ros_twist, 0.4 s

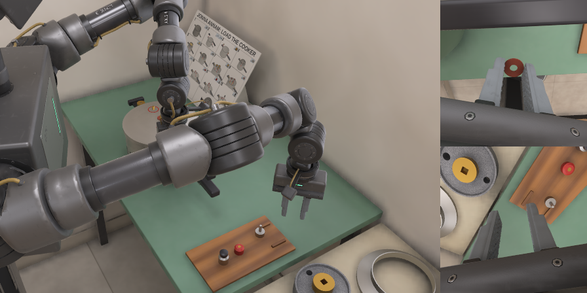R 640 -100 198, 0 0 -100, -91 41 0, 32. L 398 151 188, 0 -1 -100, 8 -100 1, 22. Base. Camera 291 -803 988, 18 76 -62, 98 -20 3

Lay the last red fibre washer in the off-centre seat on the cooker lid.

right_twist: {linear: {x: 0.000, y: 0.000, z: 0.000}, angular: {x: 0.00, y: 0.00, z: 0.00}}
right_gripper: {position: 0.032}
left_twist: {linear: {x: -0.039, y: 0.234, z: 0.089}, angular: {x: 0.00, y: 0.00, z: 0.00}}
left_gripper: {position: 0.017}
cmd_vel: {linear: {x: 0.000, y: 0.000}, angular: {z: 0.000}}
